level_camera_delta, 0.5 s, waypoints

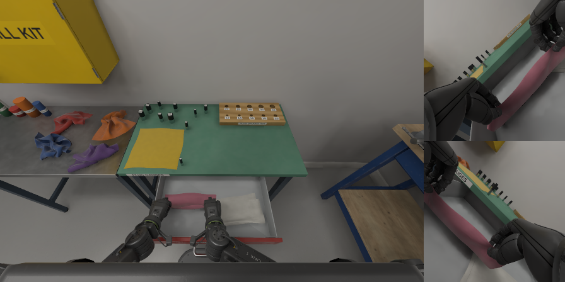R -14 717 201, -4 95 32, -12 -32 94, 0, tips 13 36 103, 18 48 105, 3 49 105, -10 44 102, -24 46 92. L -184 718 201, 5 95 31, -14 32 -94, 0, tips 13 -34 103, 17 -45 106, 3 -47 105, -11 -40 103, -23 -42 92. Base. Head 0 52. Camera 1496, 0 79 62, 100 0 0

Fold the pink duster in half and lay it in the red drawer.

R499524482492507500500t500509496i500494498m501497499r500500500l500500500 L500525482492494501500t502488495i500509497m501503499r500500500l500500500 B500500500 E500500
